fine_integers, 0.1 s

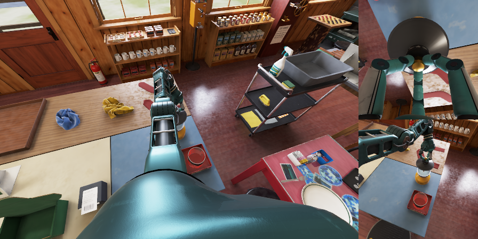R 604 -157 1078, 0 0 -100, 68 73 0, 19, tips 0 -17 151, 16 9 151, -15 9 151. Camera 99 -22 1710, 55 -18 -81, -31 -95 0
60397,-15742,107766,11540,29215,-53,1896,0,-1750,15115,1566,904,15113,-1538,888,15140

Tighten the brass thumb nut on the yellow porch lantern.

60529,-15685,108056,11286,29315,-52,484,0,-1250,14915,966,604,14813,-938,488,14840
